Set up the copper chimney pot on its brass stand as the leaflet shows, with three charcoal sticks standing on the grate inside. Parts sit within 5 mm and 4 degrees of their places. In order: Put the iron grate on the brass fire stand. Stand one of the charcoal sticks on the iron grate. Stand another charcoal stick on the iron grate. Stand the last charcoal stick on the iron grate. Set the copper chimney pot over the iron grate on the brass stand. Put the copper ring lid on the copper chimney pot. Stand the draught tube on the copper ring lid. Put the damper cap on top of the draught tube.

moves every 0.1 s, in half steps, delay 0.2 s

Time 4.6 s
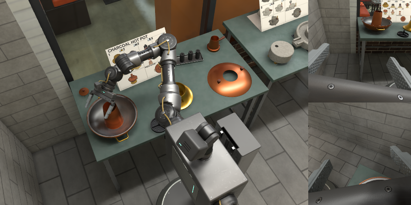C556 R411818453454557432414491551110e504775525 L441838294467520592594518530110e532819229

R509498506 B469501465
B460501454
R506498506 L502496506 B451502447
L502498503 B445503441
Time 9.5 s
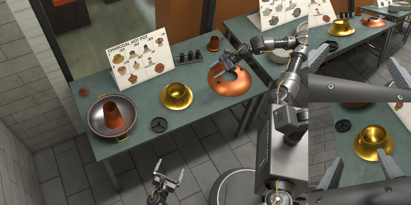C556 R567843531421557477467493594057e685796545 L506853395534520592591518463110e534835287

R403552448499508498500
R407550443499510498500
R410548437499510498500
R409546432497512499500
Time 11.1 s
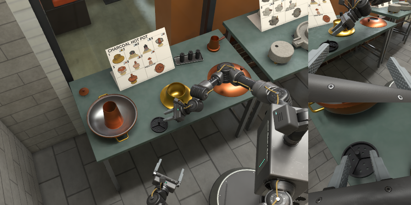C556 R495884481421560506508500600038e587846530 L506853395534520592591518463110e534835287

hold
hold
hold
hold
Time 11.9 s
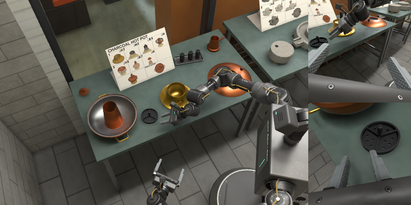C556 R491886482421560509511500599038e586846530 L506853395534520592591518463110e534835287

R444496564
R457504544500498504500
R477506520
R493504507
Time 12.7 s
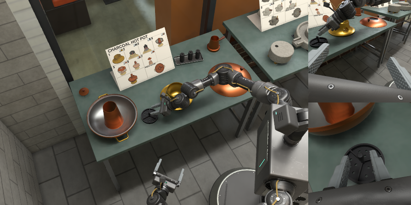C556 R478886496419557509511500599038e587844531 L506853395534520592591518463110e534835287

R467536504
R458548505
R460546504
R474534500
R487516501500500500500
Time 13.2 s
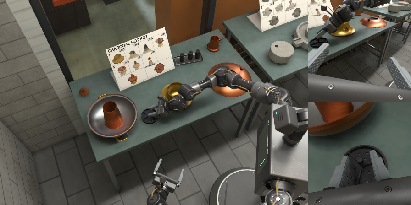C556 R473892497419558509511500599038e584846528 L506853395534520592591518463110e534835287

R496504500
hold
R500500500
R500500500500500500462
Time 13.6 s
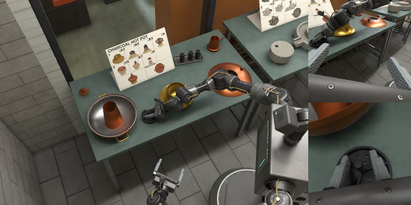C556 R469896497419558509511500599038e581848525 L506853395534520592591518463110e534835287

hold
hold
hold
hold
hold
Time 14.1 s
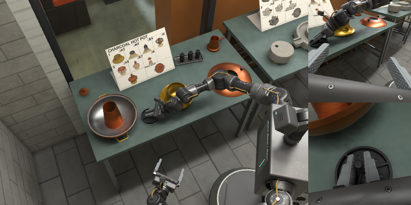C556 R469896497419558508510500599014e581848525 L506853395534520592591518463110e534835287

R500492500
R500480500
R500460500
R500444500
R502440499
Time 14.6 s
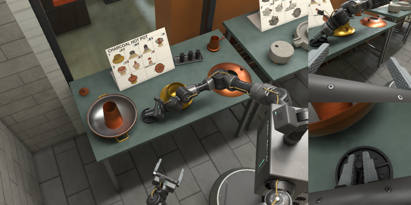C556 R469895498419558509511500599014e581848525 L506853396534520592591518463110e534835287

R502450499
R502468499
R500484500
hold
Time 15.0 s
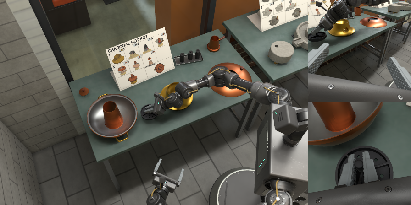C556 R469885498419558509511500599014e581843527 L506853395534520592591518463110e534835287

hold
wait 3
R503496498
hold
hold
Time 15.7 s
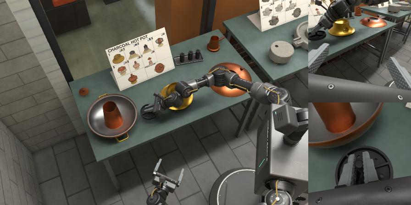C556 R469884497419558508511500599014e580843527 L506853395534520592591518463110e534835287

hold
R509478506500502500500
R520460516500506500500
R541446535500510500500
R564446552500514500500
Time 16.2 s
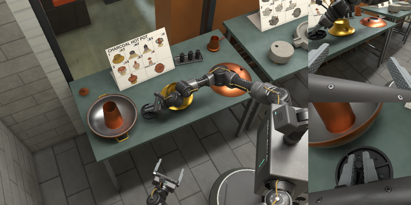C556 R471881499419558510512500599014e581841528 L506853395534520592591518463110e534835287

R577450565500514500500
R582458569498514501500
R583468570501512502500
R584476572500512500500
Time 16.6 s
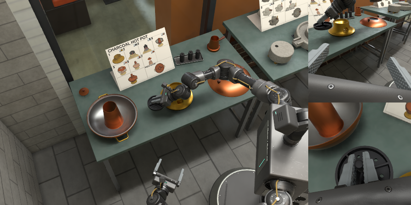C556 R485872510420558517521501598014e591837538 L506853395534520592591518463110e534835287

R585482574500512500500
R587486573500510500500
R585496569500508500500
R577506565500508500500
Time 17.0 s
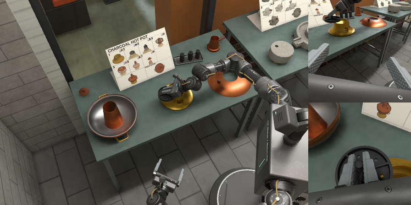C556 R501868524422558523529500596014e607833547 L506853395534520592591518463110e534835287

R556518547
R534522528500504500500
R515516512
hold
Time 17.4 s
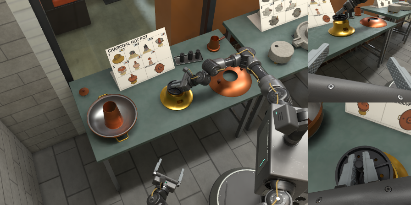C556 R513871534423558526532501595014e621832552 L506853396534520592591518463110e534835287

R502498499
hold
hold
R502510499502500499500
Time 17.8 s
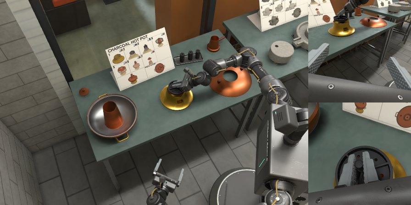C556 R513872535423558526533501595014e621832552 L506853395534520592591518463110e534835287

R502522499
R503530501
R503528501
R504522500
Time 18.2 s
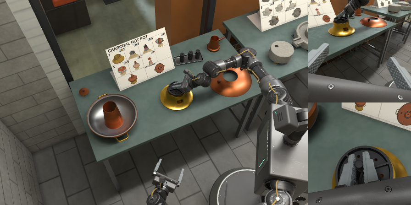C556 R513876535423558527533500595014e621833551 L506853395534520592591518463110e534835287

R502512499
R502504499
R501504497500500500516
hold
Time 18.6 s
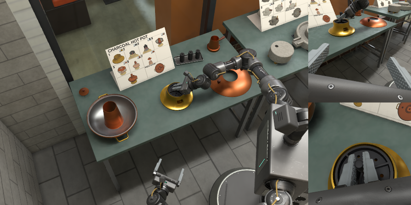C556 R513880535423558527533500594014e623835551 L506853395534520592591518463110e534835287

hold
hold
hold
R500500500
hold
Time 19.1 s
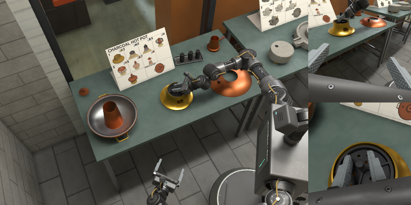C556 R513880535423558527533500594030e623836551 L506853395534520592591518463110e534835287

hold
R508480497
R516460495
R522446498
R529448505500502500500
R537460531500504500500
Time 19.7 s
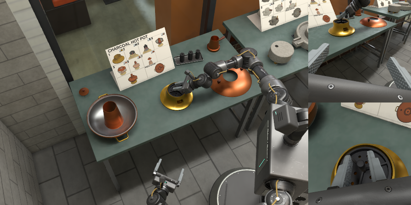C556 R516874534423558527533500594030e623832552 L506853395534520592591518463110e534835287

R546480561500506500512
R553498583500508500500
R557508594500508500500
R556512599500508500500
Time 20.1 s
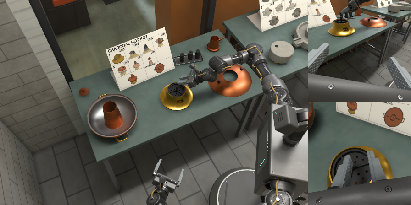C556 R525869544424558530536500593034e634826555 L506853395534520592591518463110e534835287

R555514598500508500500
R555514598501510502500
R557514597501510502500
R558512598502510499500
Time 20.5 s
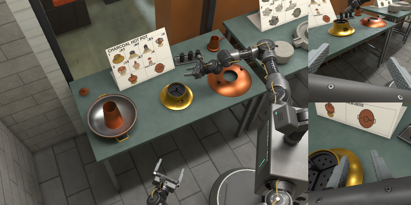C556 R536872564426558534542500591042e649820556 L506853395534520592591518463110e534835287

R558510598500510500500
R558508598500510500500
R561508599501510502500
R559506595501510502500
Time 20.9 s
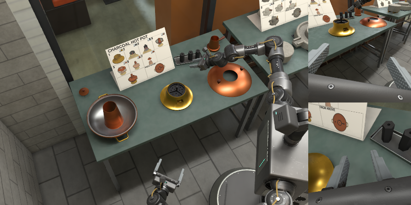C556 R548874584429558539548500588042e658813555 L506853395534520592591518463110e534835287

R558506598501512502500
R553510599500512500500
R549512595500512500500
R532518577502508499500
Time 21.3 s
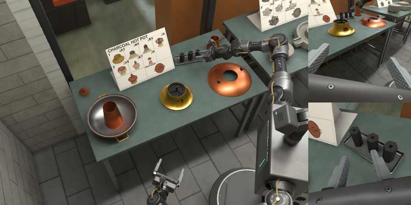C556 R559876603431557545555500584042e662810554 L506853395534520592591518463110e534835287

R514520552502506499500
R504516526500504500500
R501506509
hold
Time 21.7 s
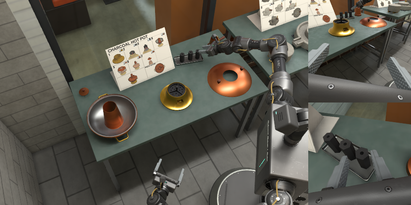C556 R563879615433557548558500581042e660812554 L506853395534520592591518463110e534835287

hold
hold
R487514506
R477530512
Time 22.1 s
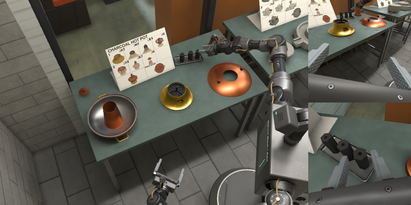C556 R564879615433557548559500581042e660812554 L506853395534520592591518463110e534835287

R470540517
R474538519
R483526514
R490514506
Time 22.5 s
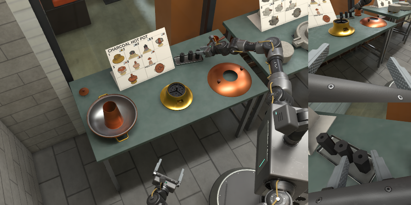C556 R559885618433557548558500581042e655817555 L506853395534520592591518463110e534835287

R497504502
hold
hold
R500500500501500502460
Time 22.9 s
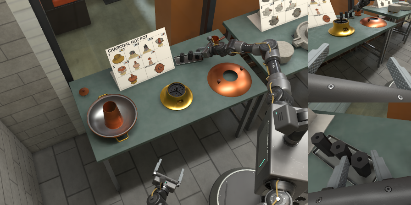C556 R557888619433557548559500581042e652821555 L506853395534520592591518463110e534835287

R500500500501500502460
R500500500500500500461
hold
R500496500
R502482499
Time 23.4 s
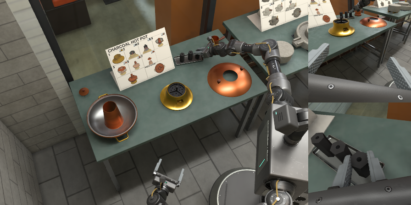C556 R557888619433556548559500581028e652822555 L506853395534520592591518463110e534835287

R500464500
R500446500
R499438498
R502444499
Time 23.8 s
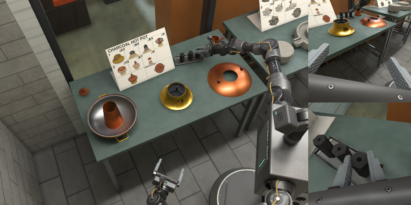C556 R557885620433557548559500581028e653820555 L506853396534520592591518463110e534835287

R500456500
R500476500
hold
R500498500
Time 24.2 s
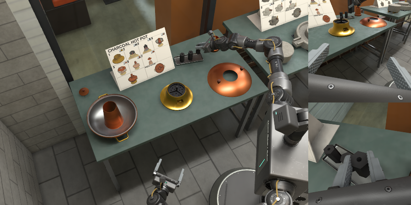C556 R557873619433557548559500581028e656815555 L506853395534520592591518463110e534835287

hold
hold
R501484483
R498470463500498500500
R491464430500494500500
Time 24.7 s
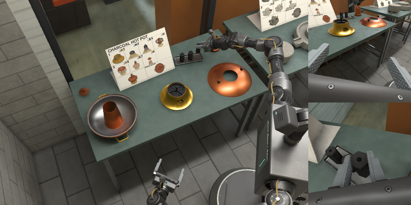C556 R557873619433557548559500581028e656815555 L506853395534520592591518463110e534835287

R480470401500492500500
R466476387500490500500
R454478387500488500500
R444480391500488500500
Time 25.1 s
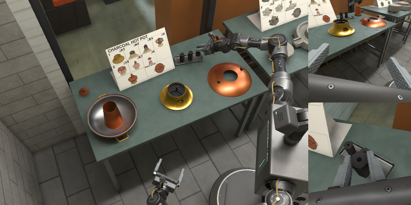C556 R555866604432556546556500583028e660811554 L506853395534520592591518463110e534835287

R438482392500488500500
R433482395500486500500
R432482397499486498500
R429482400497486499500
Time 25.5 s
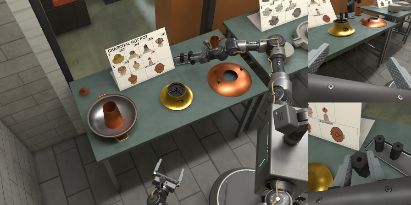C556 R542862579427556539547499588028e655814555 L506853395534520592591518463110e534835287

R427482400498484501500
R424484399500482500500
R425486401500482500500e416532494
R426488403500480500500
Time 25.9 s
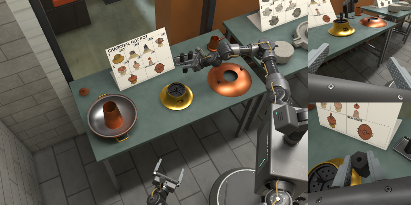C556 R527859559424557531537500593028e641823556 L506853395534520592591518463110e534835287

R428496406500480500500
R445512428500484500500
R464528454500490500500
R483540480500494500500
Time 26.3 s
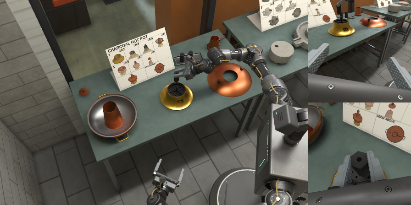C556 R513858541421557521525500597028e625828553 L506853395534520592591518463110e534834287

R496542493
R502526499
R502510499
R500500500
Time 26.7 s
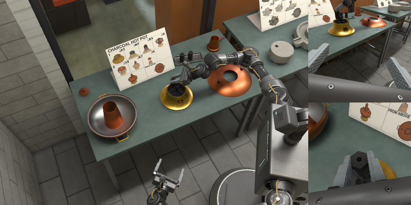C556 R511866539420557519523500597028e624832552 L506853395534520592591518463110e534834287

hold
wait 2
R502516499499500503500
R502530499
R503530501
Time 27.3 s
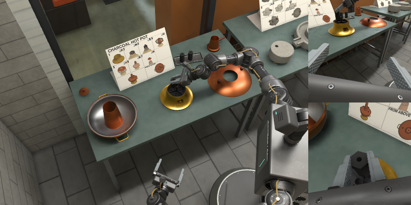C556 R511866539420557519523500597028e624833552 L506853395534520592591518463110e534834287

R501518502
R500510500
R499506498500500500515
R500502500500500500507
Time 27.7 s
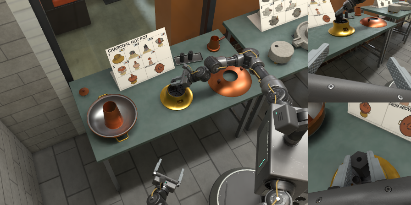C556 R511871539419556519523500597028e625834552 L506853395534520592591518463110e534834287

hold
R500502500
hold
hold
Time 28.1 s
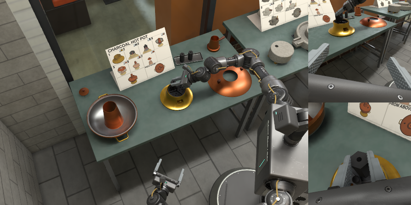C556 R511871539419556519523500597028e626835552 L506853395534520592591518463110e534834287

hold
hold
R506476498
R512456500
R520446509500504500500
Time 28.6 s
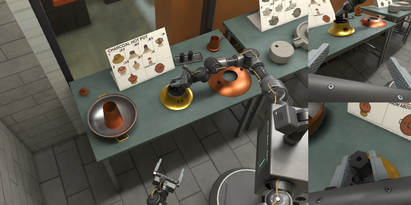C556 R511871539419556519523500597035e626834552 L506853395534520592591518463110e534834287

R524454523500508500500
R535476556500516500500
R545502585499522498507
R552518604499528498500
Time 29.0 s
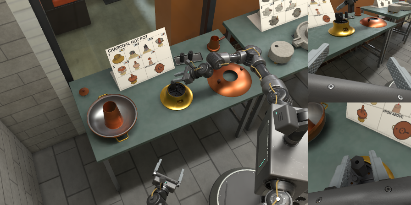C556 R515862542420556522526500596035e627830553 L506853395534520592591518463110e534834287

R554522610500530500500
R557526611500530500500
R558526610500530500500
R560526609500530500500
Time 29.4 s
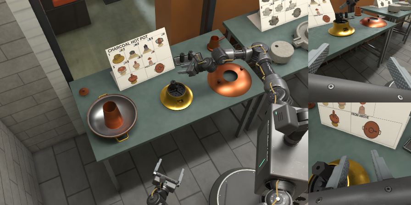C556 R527866565427557538547501588042e640826555 L506853395534520592591518463110e534834287

R561524611502530499500
R560522609502530499500
R559522607500530500500
R559526607500530500500
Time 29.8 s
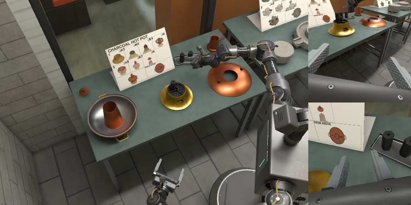C556 R539871587436557552564500577042e647822556 L506853395534520592591518463110e534834287

R553528601501528502500
R537530583503522501500
R519528559502516499500
R504518528
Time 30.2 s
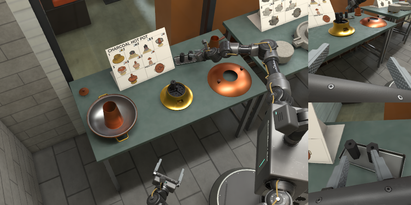C556 R549876607447556563577501564042e648822555 L506853395534520592591518463110e534834287

R500506507500504500500
R500498500
hold
hold
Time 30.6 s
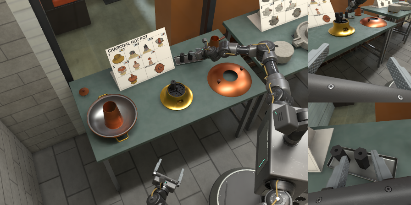C556 R550879611450556566580500561042e647824555 L506853395534520592591518463110e534834287

hold
hold
R497500499
hold
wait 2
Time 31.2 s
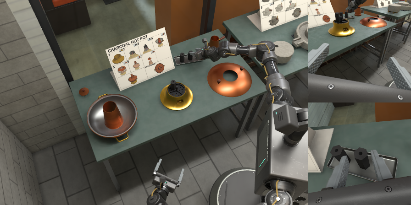C556 R549879611450556566580500561042e647824555 L506853395534520592591518463110e534834287

R495516510
R488532522
R483542525
R483538525e472522497
R487526518
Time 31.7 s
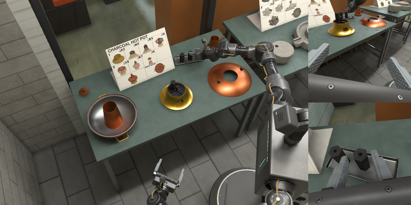C556 R548882613450557565579500561042e645827555 L506853395534520592591518463110e534834287

R492512510
hold
hold
hold
